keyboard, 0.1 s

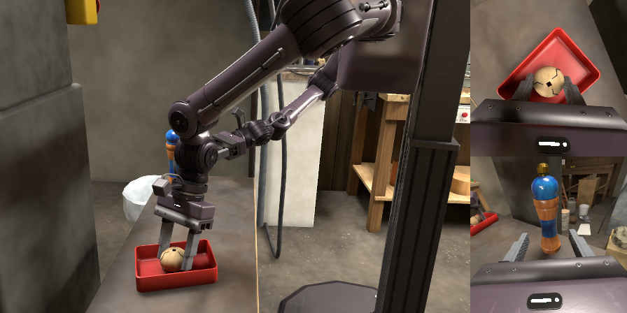R -86 373 1106, -81 17 -56, -57 0 82, 72. L -106 443 681, -18 95 -26, -82 0 58, 52. Base. Camera 1195, 1 32 95, 100 -3 0

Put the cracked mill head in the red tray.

L> z12
